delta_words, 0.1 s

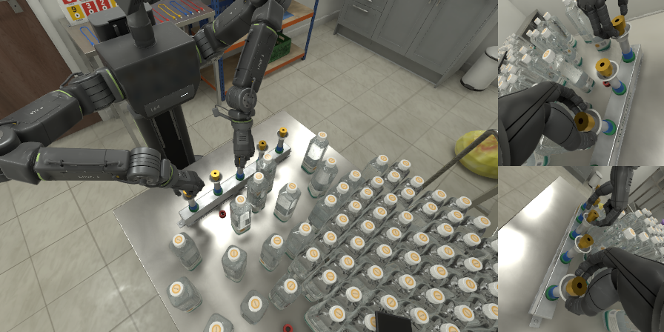R -169 652 359, -14 99 -6, 90 15 41, 36, tips 12 15 104, 20 63 105, 5 64 105, -8 33 54, -18 32 48. L -16 654 487, -1 99 16, -9 -16 98, 36, tips 13 -15 104, 20 -64 105, 5 -64 105, -8 -34 54, -18 -34 48. Base. Camera 823, 2 82 57, 100 -3 0

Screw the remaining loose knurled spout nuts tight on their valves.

R right 1 down 1 ccw 36 tipright 1t500500500i500500500m500500500r500500502l500500500 L up 1 near 2 ccw 36 close 1t501500500i500500500m501500500r500500501l501501502 B500500500
